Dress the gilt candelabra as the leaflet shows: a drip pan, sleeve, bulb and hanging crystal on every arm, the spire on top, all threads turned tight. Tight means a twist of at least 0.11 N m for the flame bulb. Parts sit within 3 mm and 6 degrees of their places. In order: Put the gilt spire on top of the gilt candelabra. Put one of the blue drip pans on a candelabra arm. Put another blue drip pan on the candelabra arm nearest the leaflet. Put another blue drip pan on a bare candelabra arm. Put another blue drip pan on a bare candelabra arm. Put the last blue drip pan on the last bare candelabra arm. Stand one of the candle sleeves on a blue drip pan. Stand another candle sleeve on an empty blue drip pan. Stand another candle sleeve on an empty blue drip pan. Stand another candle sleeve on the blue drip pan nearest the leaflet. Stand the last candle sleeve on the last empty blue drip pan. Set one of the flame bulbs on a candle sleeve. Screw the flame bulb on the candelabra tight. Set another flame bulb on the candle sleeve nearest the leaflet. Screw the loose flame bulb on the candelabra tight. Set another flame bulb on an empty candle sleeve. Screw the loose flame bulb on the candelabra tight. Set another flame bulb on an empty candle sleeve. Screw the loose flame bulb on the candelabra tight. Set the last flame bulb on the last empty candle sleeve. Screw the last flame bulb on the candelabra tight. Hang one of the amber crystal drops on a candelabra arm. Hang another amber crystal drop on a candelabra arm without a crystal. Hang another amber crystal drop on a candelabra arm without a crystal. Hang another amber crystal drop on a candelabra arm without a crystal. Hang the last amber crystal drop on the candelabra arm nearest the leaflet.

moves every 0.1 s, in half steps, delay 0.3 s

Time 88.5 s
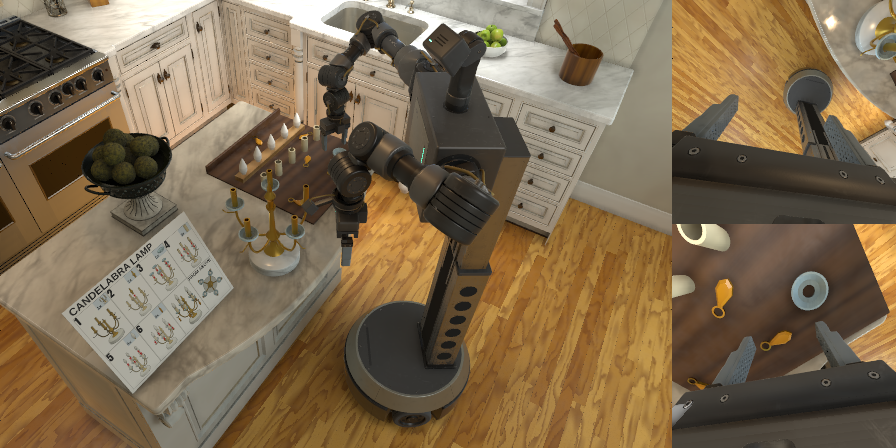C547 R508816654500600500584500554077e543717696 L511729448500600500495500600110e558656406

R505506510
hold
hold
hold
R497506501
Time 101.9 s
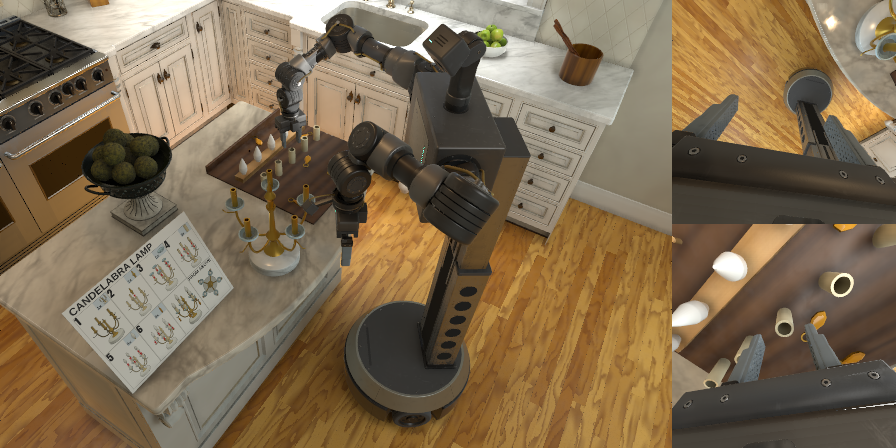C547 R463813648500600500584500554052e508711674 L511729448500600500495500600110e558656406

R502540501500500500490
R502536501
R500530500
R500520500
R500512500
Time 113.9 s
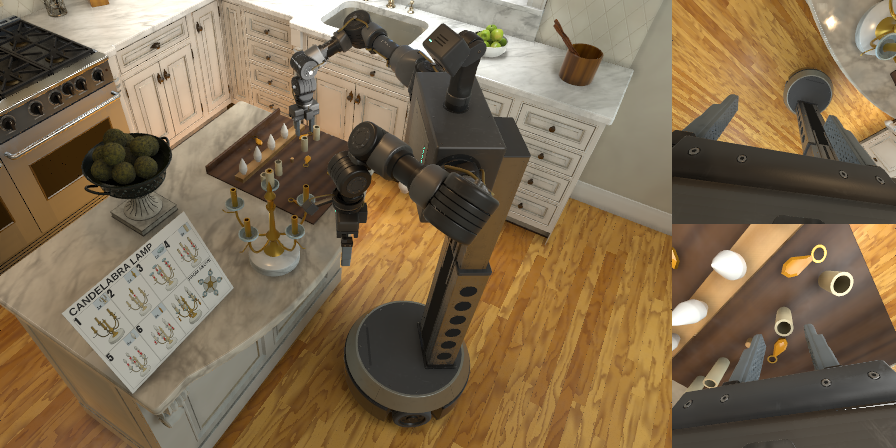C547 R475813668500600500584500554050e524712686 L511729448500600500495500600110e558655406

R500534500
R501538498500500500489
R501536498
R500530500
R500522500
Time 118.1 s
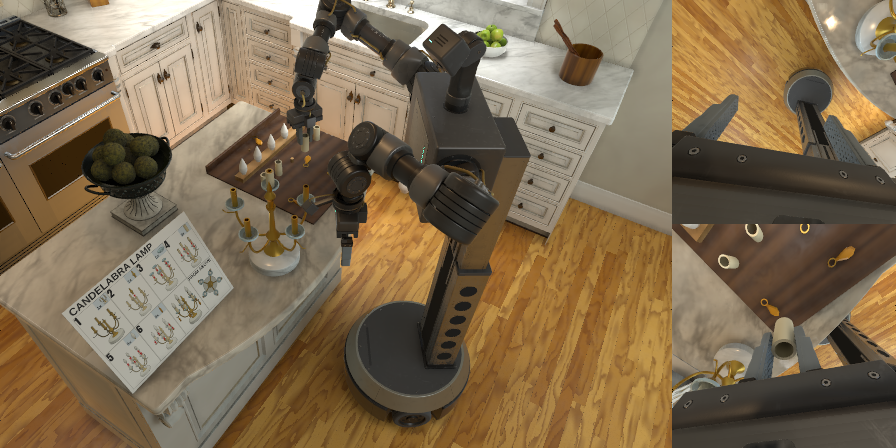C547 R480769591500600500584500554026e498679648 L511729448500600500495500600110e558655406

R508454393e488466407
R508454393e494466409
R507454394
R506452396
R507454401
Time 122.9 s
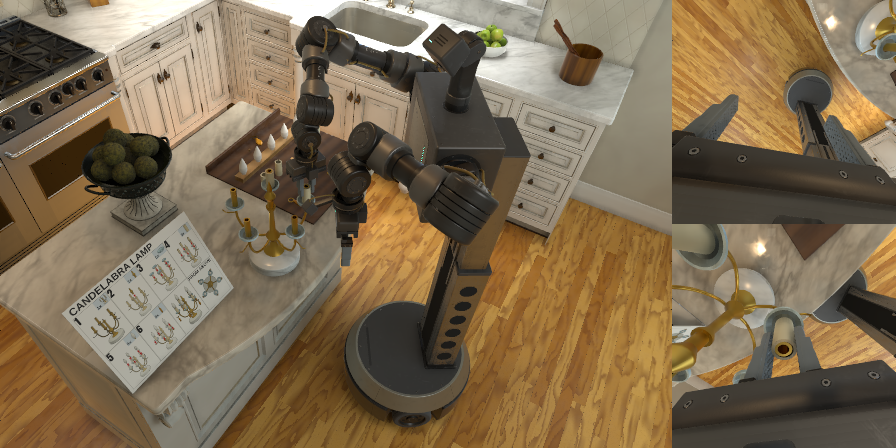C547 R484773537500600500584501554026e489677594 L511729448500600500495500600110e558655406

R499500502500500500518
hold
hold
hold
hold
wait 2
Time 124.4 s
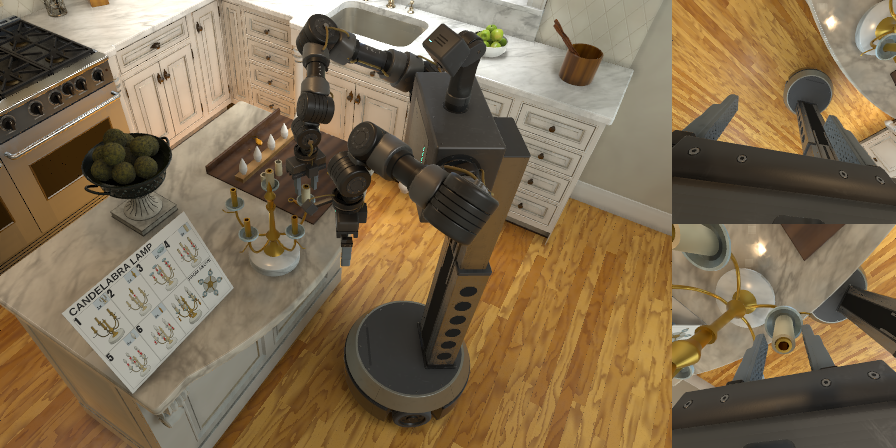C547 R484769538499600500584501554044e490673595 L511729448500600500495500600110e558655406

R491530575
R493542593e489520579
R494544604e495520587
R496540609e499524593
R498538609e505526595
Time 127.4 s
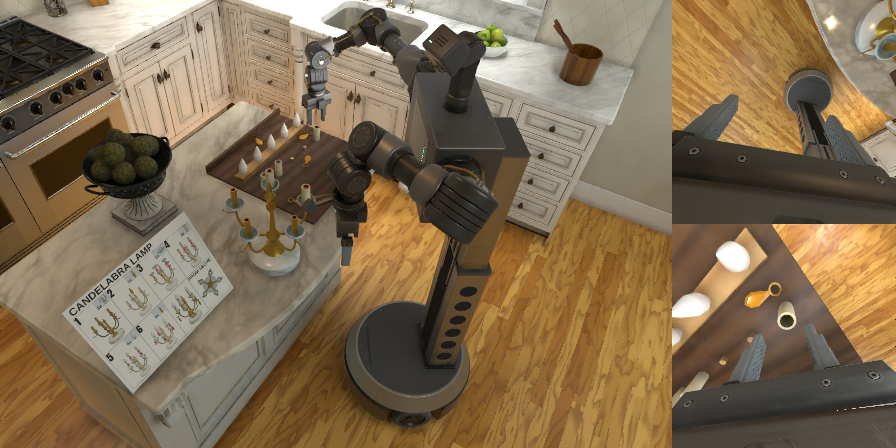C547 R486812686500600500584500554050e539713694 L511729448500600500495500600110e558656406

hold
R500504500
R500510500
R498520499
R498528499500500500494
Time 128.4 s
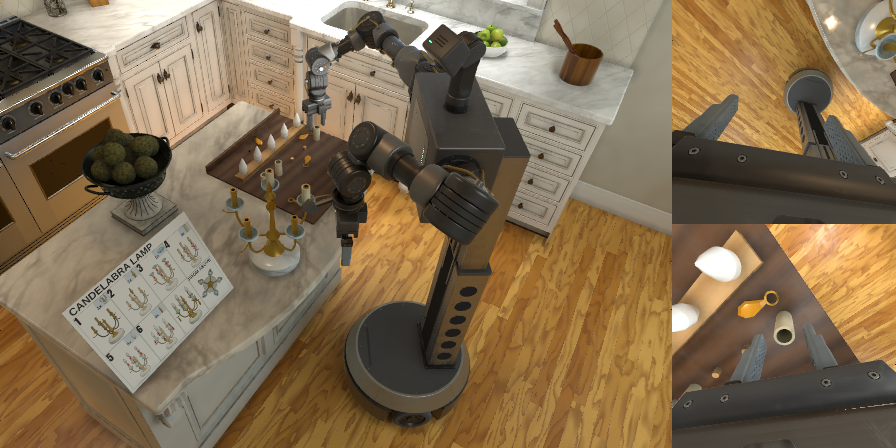C547 R487822687501600500584499554039e536716693 L511729448500600500495500600110e558656406

R500512500
hold
R500500500500500500497
R500498500500500500497
hold
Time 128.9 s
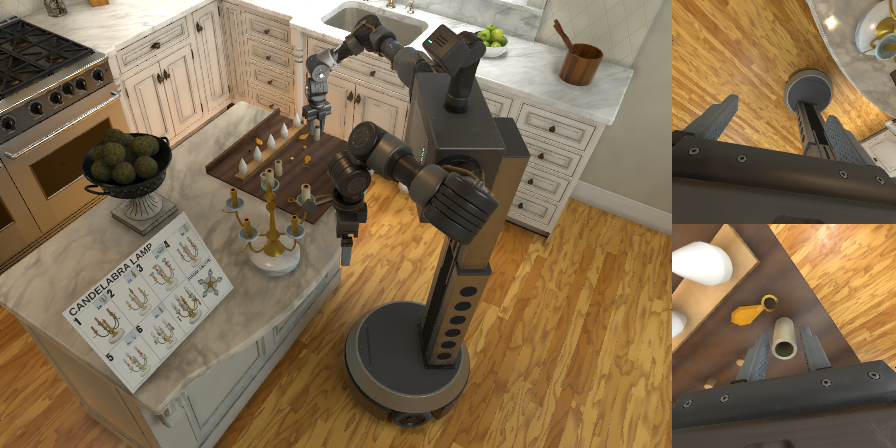C547 R487826687500600500584500554039e535718692 L511729448500600500495500600110e558656406

R500500500500500500483
hold
hold
hold
R500500500500500500494
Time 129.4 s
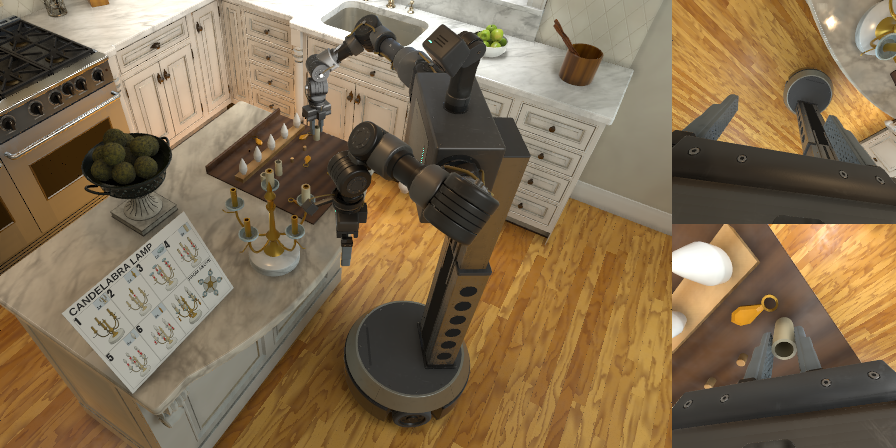C547 R486826687500600500584500554026e535718692 L511729448500600500495500600110e558656406

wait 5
R500494500
R500486500
R501472498
R501456498
R499440496
R498428489
R490420469500498500500
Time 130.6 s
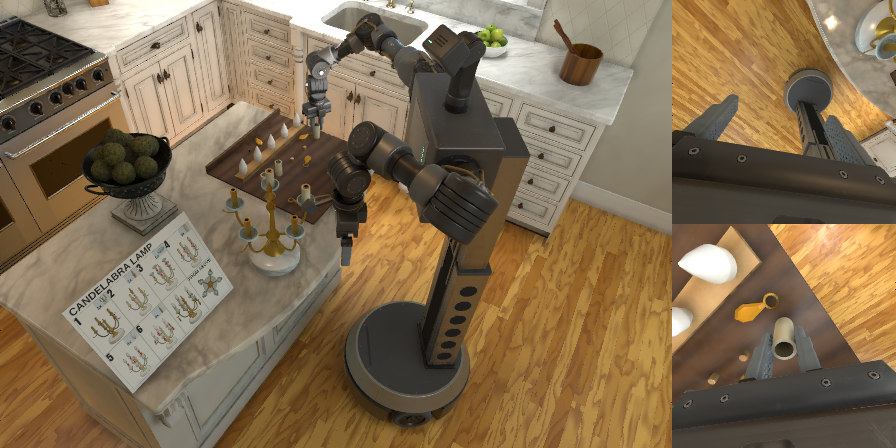C547 R486819687500600500584500554026e537716693 L511729448500600500495500600110e558656406

R485420452
R478426435501498498500
R473432421
R471440412
R469446407498498499500e447454469
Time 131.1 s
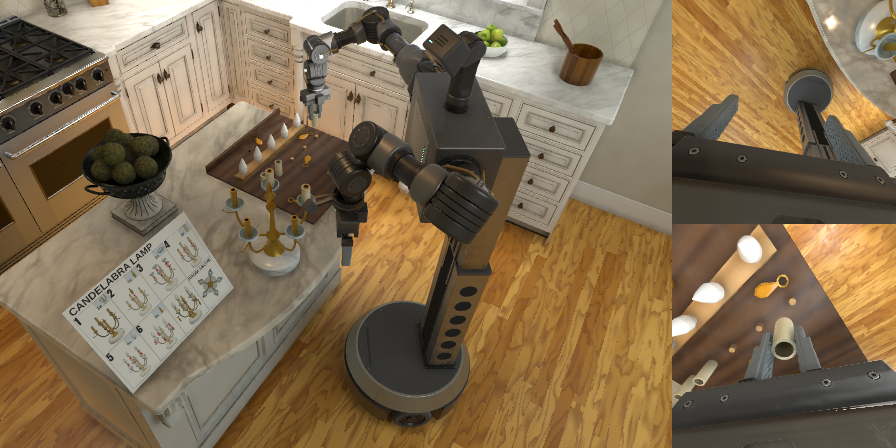C547 R483800678499600500583501555026e538710694 L511729448500600500495500600110e558656406

R468450404e440450460
R467450402500498500500e436448452
R469454400501498498500e437450449
R466454397e436452442
R466456397498498499500e438450434
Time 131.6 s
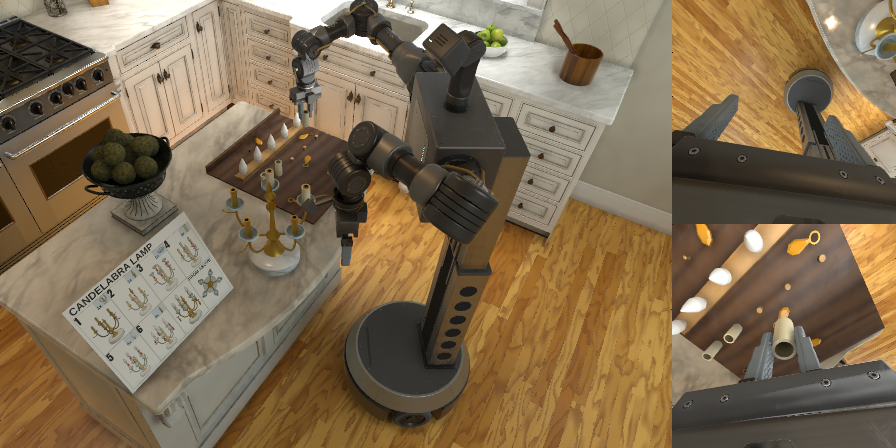C547 R475786653499600500583500556026e524699685 L511729448500600500495500600110e558656406

R466458397e444448430
R466456397500498500500e445456426
R466456397500498500500e449464423
R466456397e452466420
R467458400498498499500e459460416
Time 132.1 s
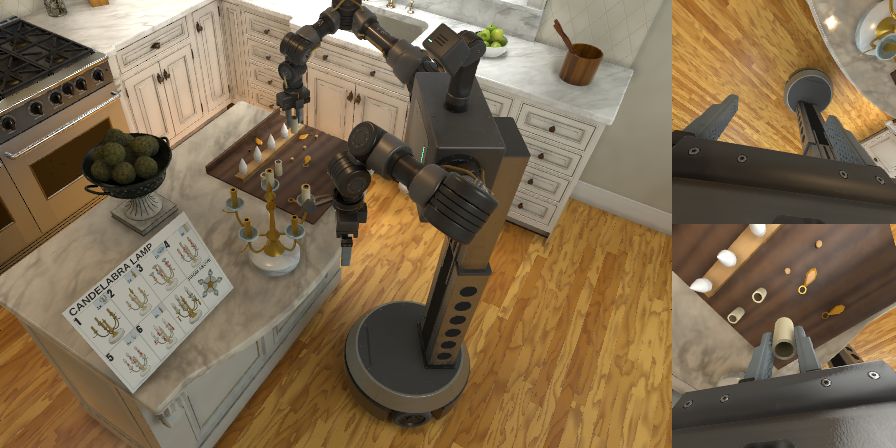C547 R466774626500600500582500558026e508686667 L511729448500600500495500600110e558655406

R465458399498496499500e466452408
R467458402e470458405
R467454400499498502500
R468454398499498502500
R467454400
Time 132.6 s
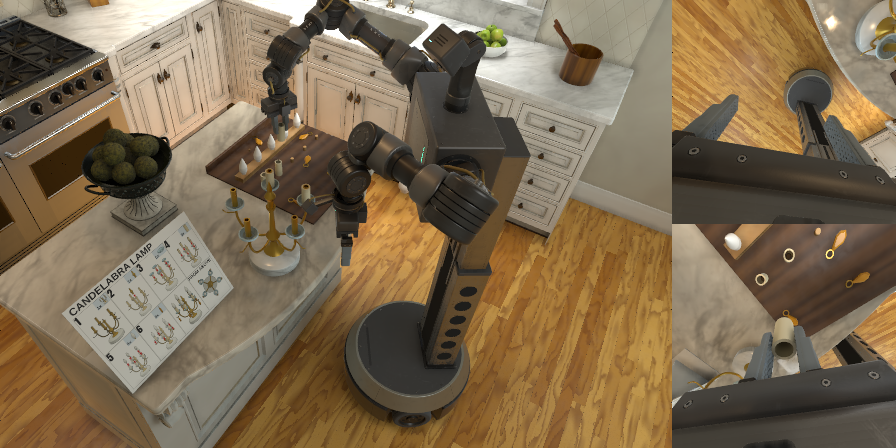C547 R456762597501600500580500559026e497675643 L511729448500600500495500600110e558655406

R467456402500498500500e491466391
R469456407e500466390
R471458414e503478399
R478466431499498502500
R482474447
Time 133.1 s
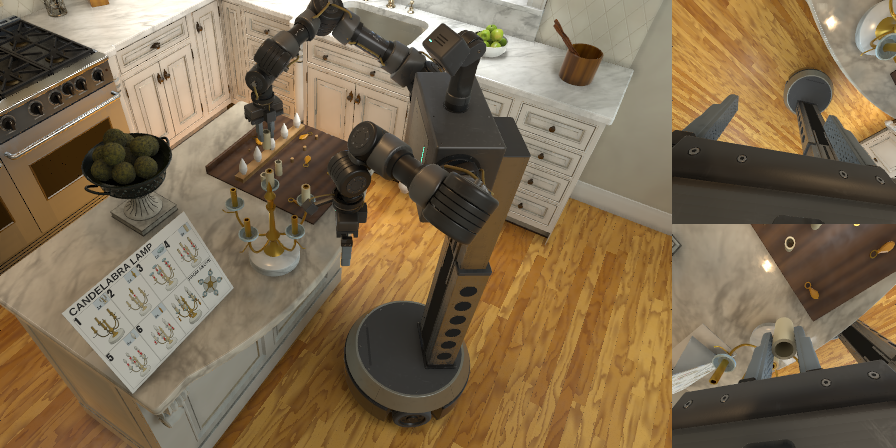C547 R448750571501600500580500561026e493668615 L511729448500600500495500600110e558655406

R488486468
R491492482
R496496492
hold
hold
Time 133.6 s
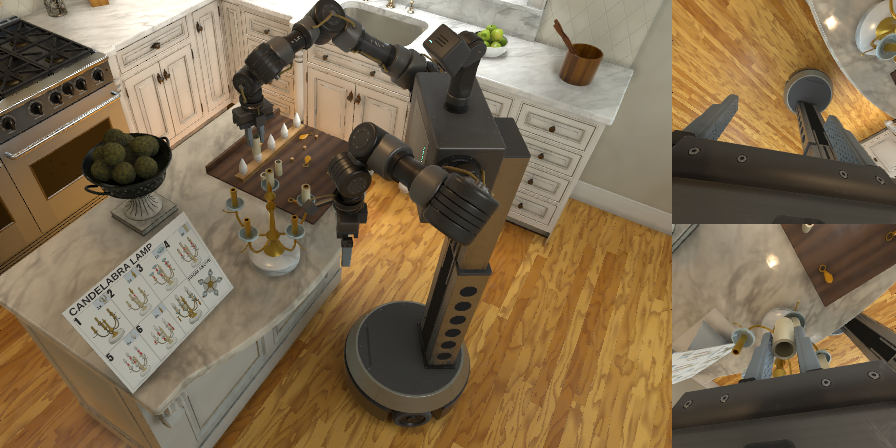C547 R444745560500600500579500561026e493667600 L511729448500600500495500600110e558655406

hold
B503500505
R500500500 B511500519
B521501537
R492504493 L494504494 B527501550
B528501552
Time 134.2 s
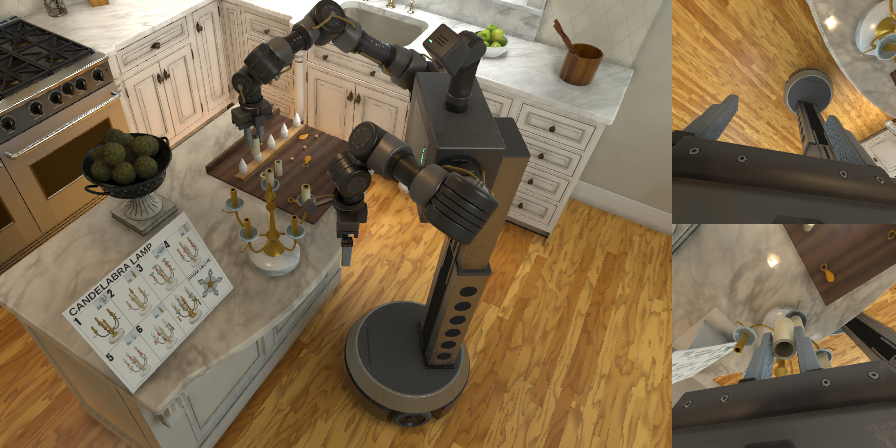C547 R442744557499600499578501563026e490667597 L512729446500600500493500600110e559655405

B523501542
B515501527
L511494510
R511492517 L511492517
R507494515
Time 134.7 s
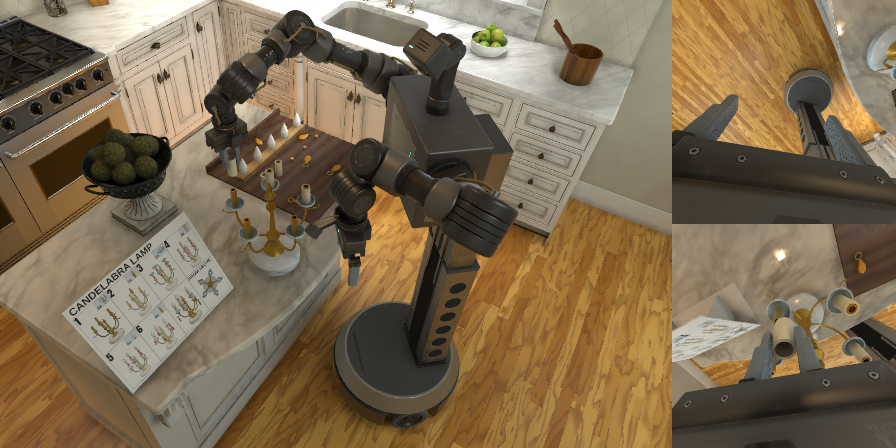C547 R427746529501600500567499574026e471667578 L513730430501600501477500597110e568656399

hold
hold
L493504489
hold
hold
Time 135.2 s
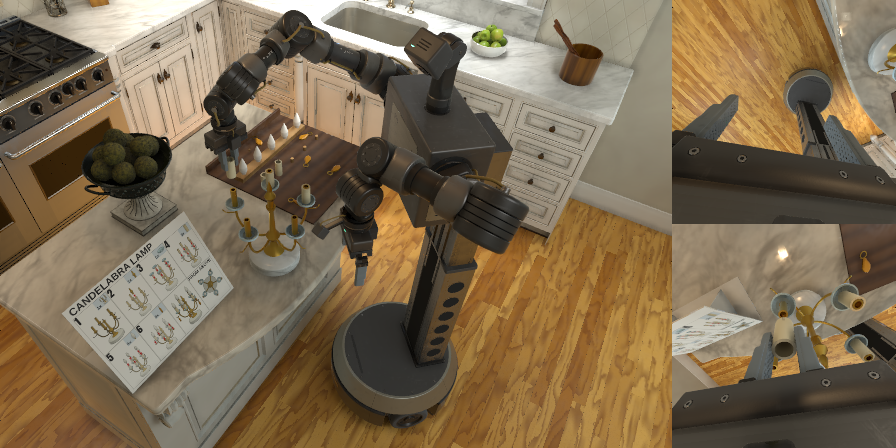C547 R429745532500600499567501574026e471667579 L515729433500600500477500597110e568655400

hold
hold
hold
R499502497
R503502497
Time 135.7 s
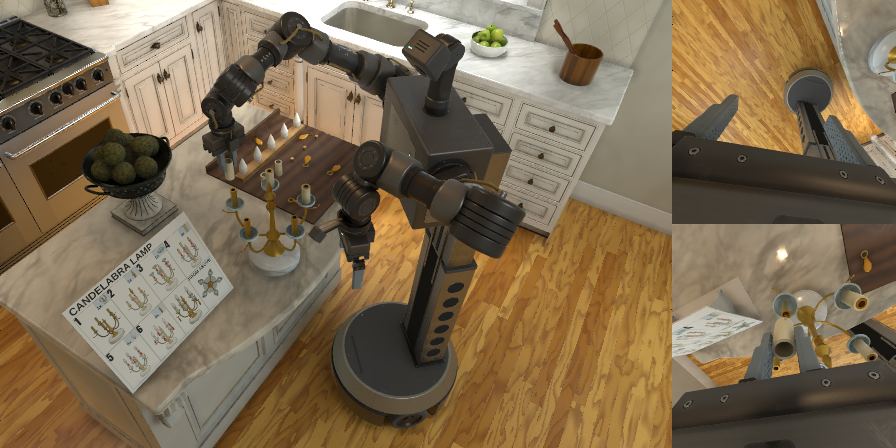C547 R429745531500600500567501574026e471667579 L515729433500600500477500597110e568656400

hold
R505498504
hold
R501500503
hold
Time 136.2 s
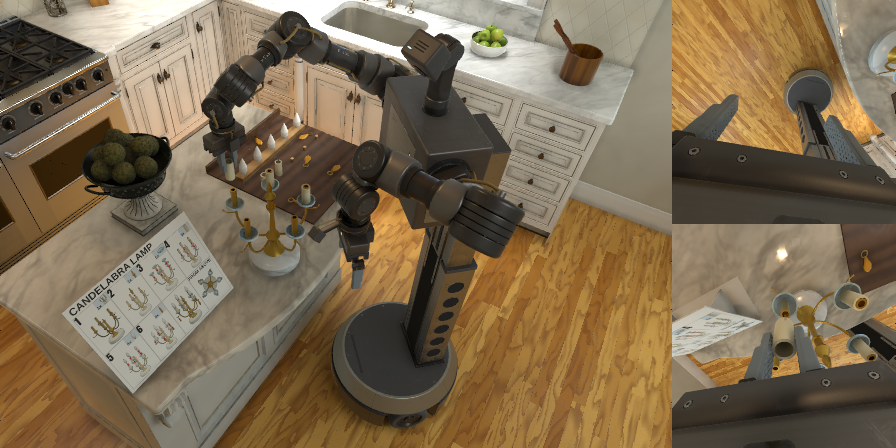C547 R429745531500600500567500574026e471667579 L515729432500600500477500597110e568656400

hold
hold
hold
R502502501
R502508501
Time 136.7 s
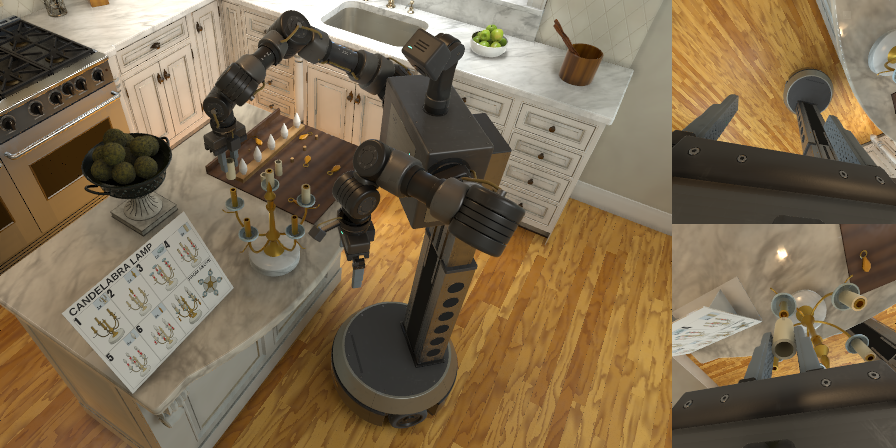C547 R429745531500600500567500574026e471667579 L514729432500600500477500597110e568656400

R500518500
R498526499
R498534499
R500538500
R502536501
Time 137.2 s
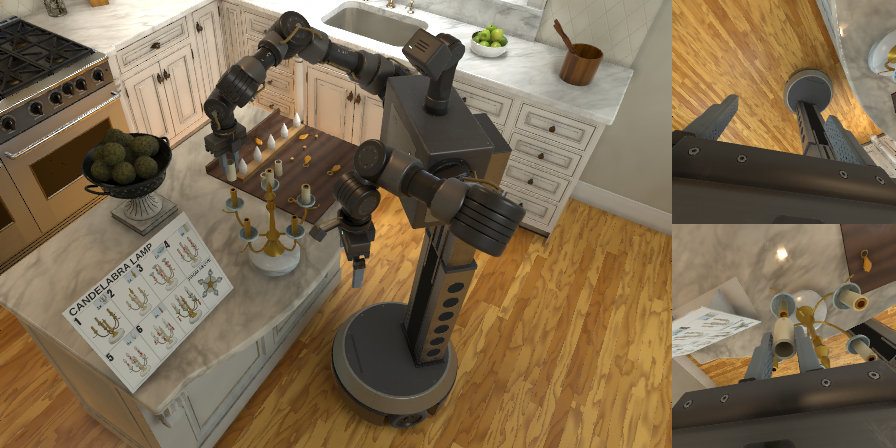C547 R430748531500600500567500574026e469669580 L515729432500600500477500597110e568656400

R502530501
R500522500
R500514500
R500508500
R502506501
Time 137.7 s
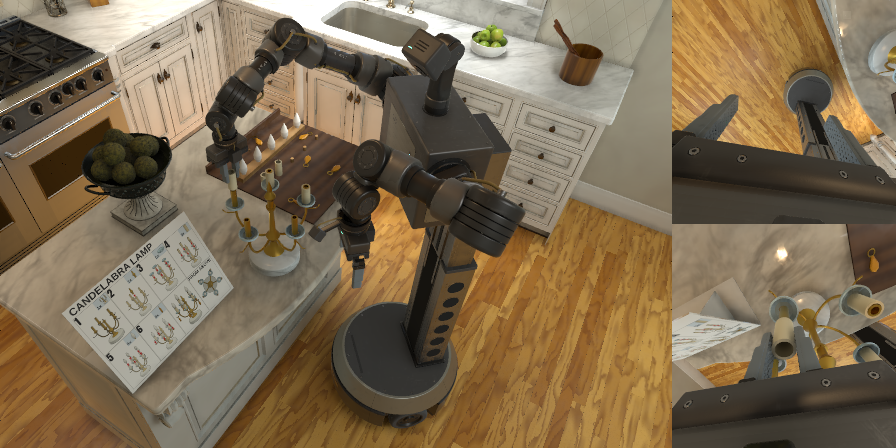C547 R430757531500600500567500574026e466674581 L515729432500600500477500597110e568656400

hold
hold
hold
R499504502
R500512500
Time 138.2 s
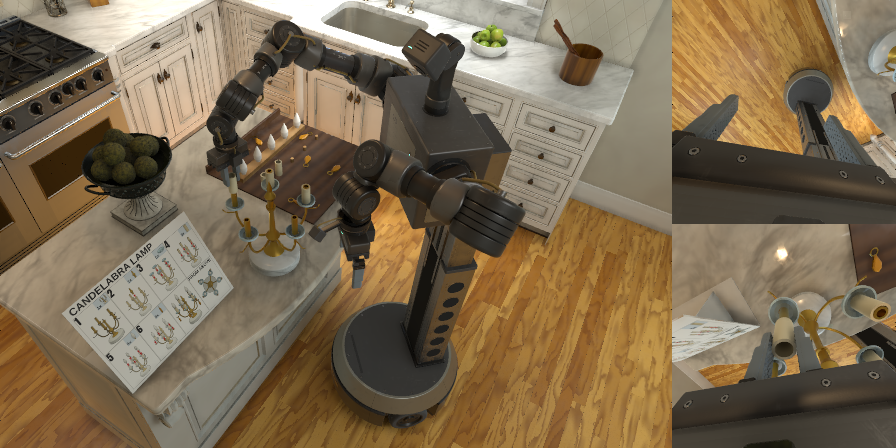C547 R430758531500600500567500574026e466674581 L515729432500600500477500597110e568656400

R500524500
R500534500
R500542500
R500546500
R499540502
R499532502
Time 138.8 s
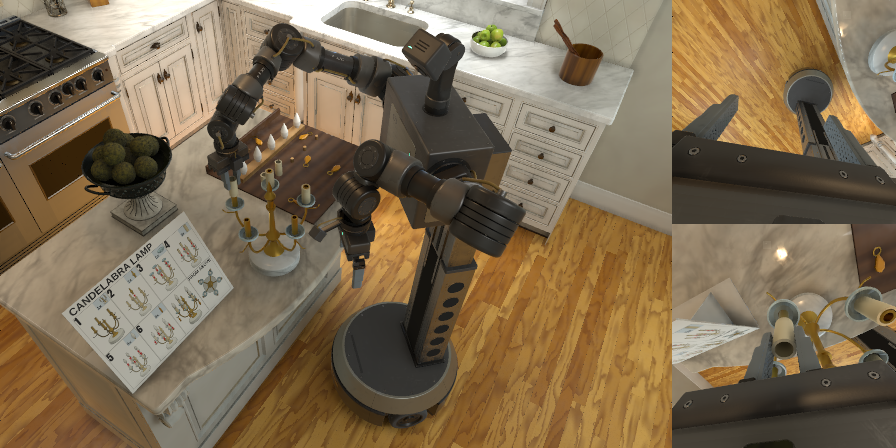C547 R430764531500600500567500574026e464679581 L515729432500600500477500597110e568656400

R500520500
R503510499
hold
R500500500
hold
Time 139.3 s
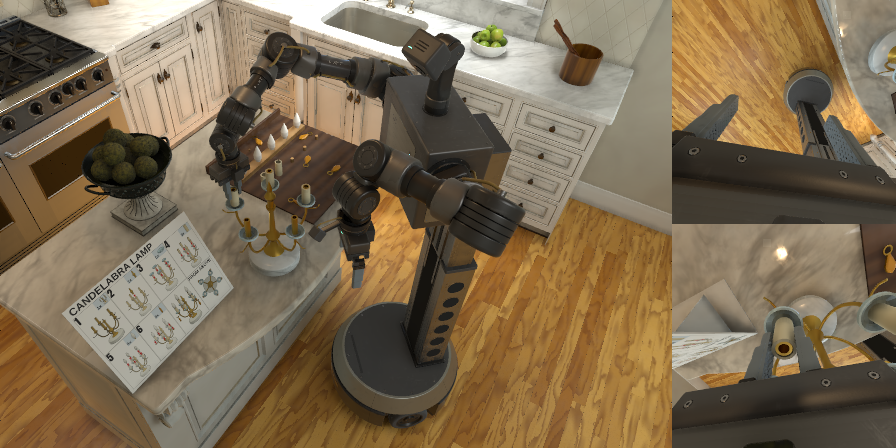C547 R430773531500600500567500574026e462684581 L515729432500600500477500597110e568656400

hold
R500500500500500500518
hold
hold
hold
hold
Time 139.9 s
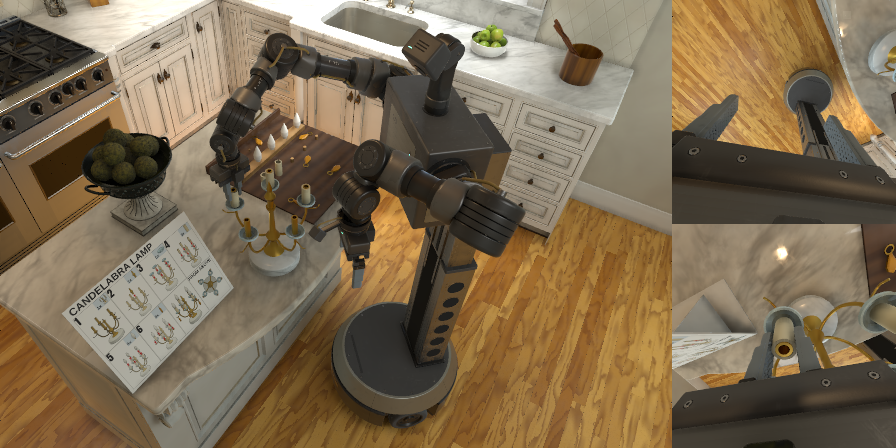C547 R430773531500600500567500574044e462684581 L515729432500600500477500597110e568656400

hold
R499490502
R501480503
R502466501
R501458503
R499454515
R498464531e509468524
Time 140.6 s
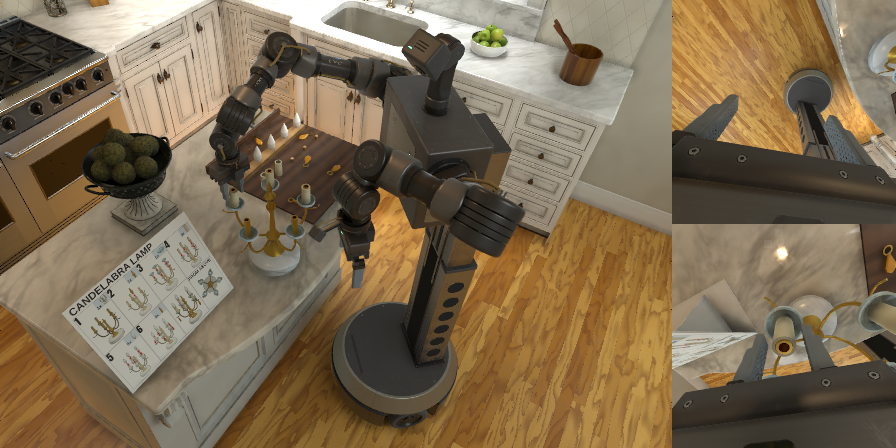C547 R430769531500600500567500574044e463681581 L515729432500600500477500597110e568656400

R499492552
R500522572
R505542589
R506550597500500500503
R509554601
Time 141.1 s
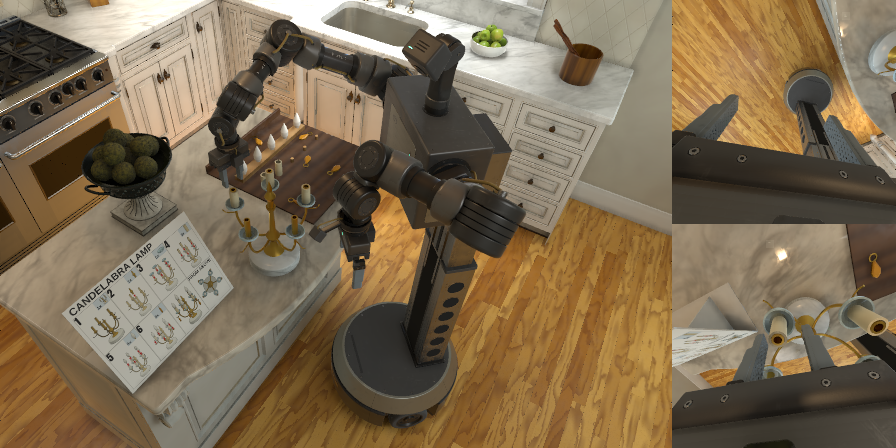C547 R430764541500600500567500574044e463677591 L515729432500600500477500597110e568656400

R511554601
R514554600e502524585
R515556598e505532584
R517560597e506544585
R517564597e509560590
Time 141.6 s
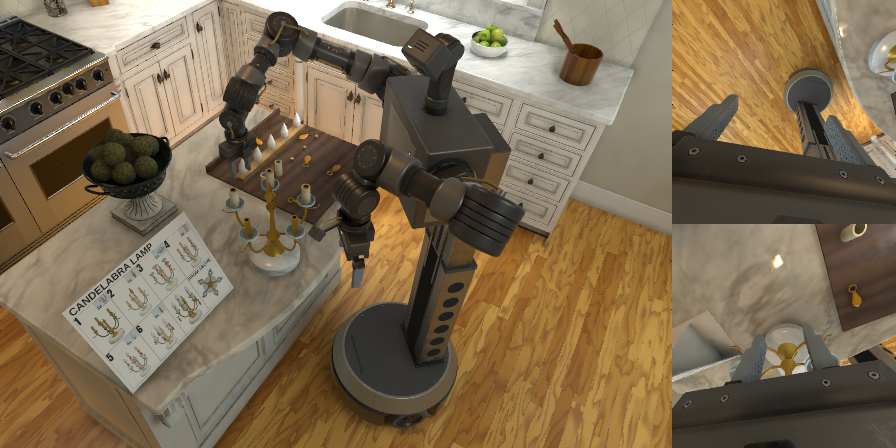C547 R431777565500600500567501574047e462683616 L515729432500600500477500597110e568656400

R516564594e513558583
R516566593501500498503
R518572587e521554569
R519572579e524562570
R517566567
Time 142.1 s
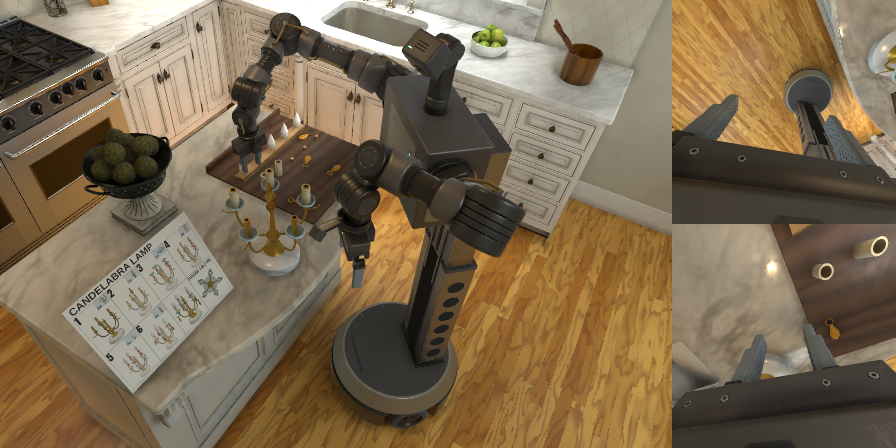C547 R436795592500600500567500574050e465696638 L514729432500600500477500597110e568655399

R513556555
R510540539
R507524523
R504510508
Re504510508
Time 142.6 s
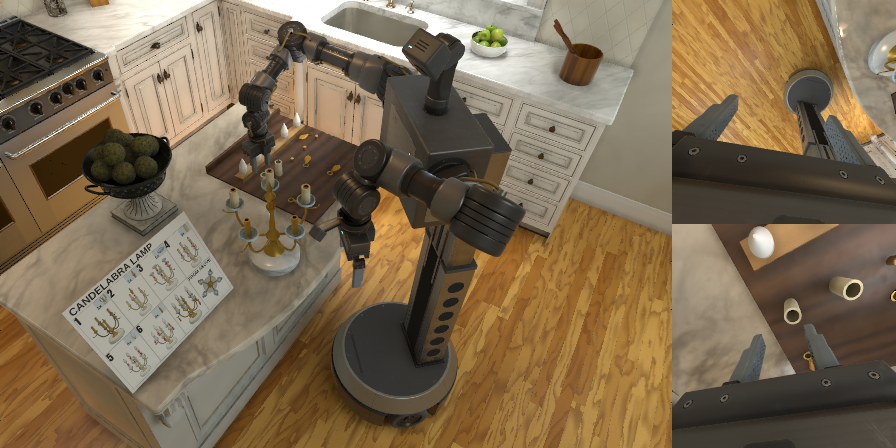C547 R440811609501600500567500574050e470709650 L515729432500600500477500597110e568656399

hold
hold
hold
R500506500
R500512500
